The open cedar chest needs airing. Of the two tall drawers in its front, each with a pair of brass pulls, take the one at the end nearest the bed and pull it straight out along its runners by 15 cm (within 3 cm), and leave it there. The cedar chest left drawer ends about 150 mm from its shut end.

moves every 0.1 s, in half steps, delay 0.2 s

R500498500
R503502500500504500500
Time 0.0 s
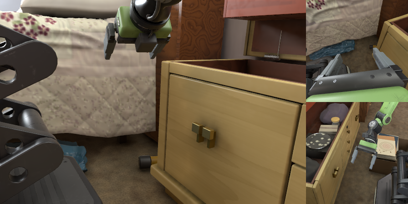C515 R490513395470554579593499536094e495425322

R508506500497512500500
R520514499496522502500
R532522497494530503500
R541530497493536502500
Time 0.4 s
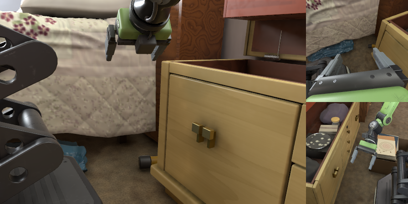C515 R491514395473554580595499532094e495426322

R542532498493536502500
R544534497493536502500
R544534497493536502500
R541532497493536502500
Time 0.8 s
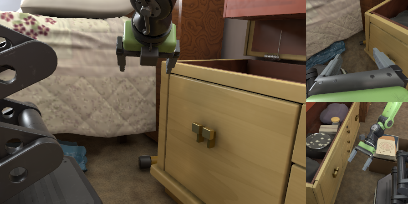C515 R499520394492558581600502508094e493431319

R542532495493536502500
R542534495493536502500
R542534495493536502500
R541534497493536502500
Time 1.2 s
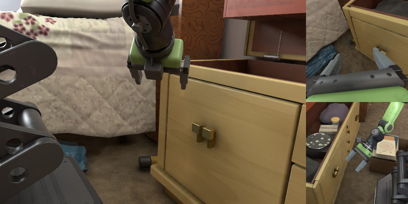C515 R510529393515562577597504477094e492437318

R541532497493536502500
R539534495493536502500
R541534497493536502500
R540534498493536502500
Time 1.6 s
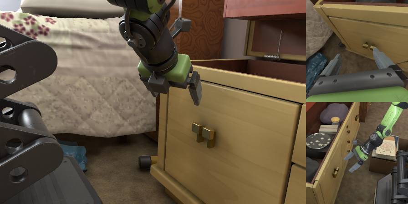C515 R520537393534567567587504452094e491443320

R538534500493536502500
R537534501493536502500
R535532500493536502500e496526543
R527526500493530502500e499518545
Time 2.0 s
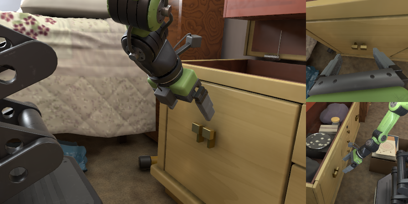C515 R529545392549570552571503430094e489450326

R517516502496524502500e500510538
R510506501497516500500e501504525
hold
hold
